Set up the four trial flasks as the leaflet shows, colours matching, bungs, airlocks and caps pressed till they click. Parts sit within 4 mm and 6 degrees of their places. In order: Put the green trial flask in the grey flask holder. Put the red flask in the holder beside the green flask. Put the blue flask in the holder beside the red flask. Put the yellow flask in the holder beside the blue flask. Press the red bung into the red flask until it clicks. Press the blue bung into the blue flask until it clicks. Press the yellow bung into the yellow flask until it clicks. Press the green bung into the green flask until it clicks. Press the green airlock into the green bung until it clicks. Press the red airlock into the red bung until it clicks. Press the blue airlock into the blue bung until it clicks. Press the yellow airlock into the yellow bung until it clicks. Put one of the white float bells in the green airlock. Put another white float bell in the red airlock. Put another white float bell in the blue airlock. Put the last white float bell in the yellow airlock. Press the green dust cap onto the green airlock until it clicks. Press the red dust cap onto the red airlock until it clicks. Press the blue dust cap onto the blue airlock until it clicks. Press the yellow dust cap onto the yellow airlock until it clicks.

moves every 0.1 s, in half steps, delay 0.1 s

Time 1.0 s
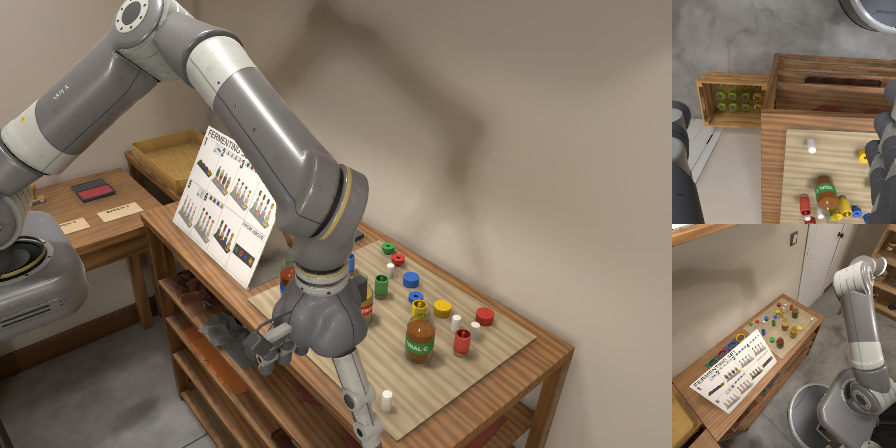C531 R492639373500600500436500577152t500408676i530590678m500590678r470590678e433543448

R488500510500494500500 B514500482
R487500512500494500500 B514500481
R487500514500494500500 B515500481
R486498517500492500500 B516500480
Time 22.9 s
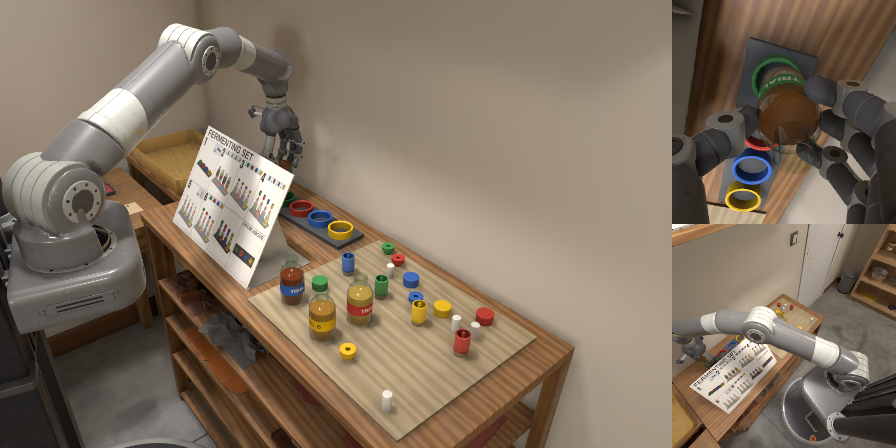C531 R454666617503600504554495584049t500468675i530524676m500539678r470523676e421567525

hold
hold
R499516492
R498534486
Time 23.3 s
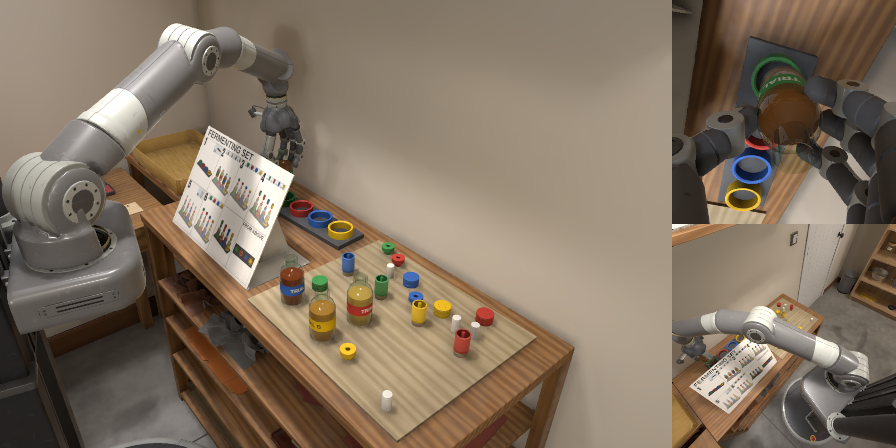C531 R455666617503600505554494584049t500468675i530524676m500539678r470523676e421567525

R500534490
R501524496
R500520498
R500518500
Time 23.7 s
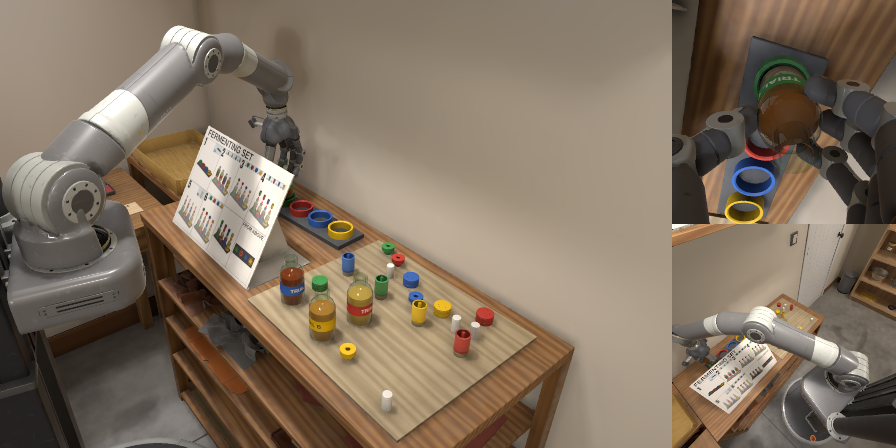C531 R454673615503600504554495584049t500468675i530524676m500539678r470523676e422568525

R500516500
R500514500
R500508498
R500504498
